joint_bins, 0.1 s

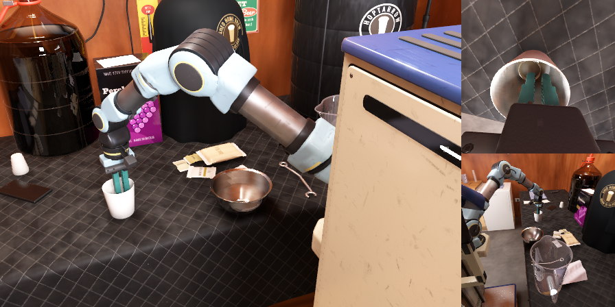R joints 35 49 -19 81 19 52 17, 592 -588 49, 1 -1 -100, -97 -23 -1, 9. Torso joints 678. Camera 629 403 716, -29 -82 -49, -94 34 -1

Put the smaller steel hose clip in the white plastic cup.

127 122 127 125 126 136 130 30 128
